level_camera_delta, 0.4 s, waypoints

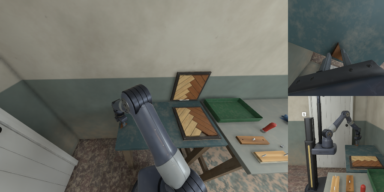R -179 707 454, 0 100 -1, 70 -1 -71, 34. Base. Camera 733, 0 66 75, 100 0 0

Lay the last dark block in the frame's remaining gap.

R517452497500502500488 B500500500
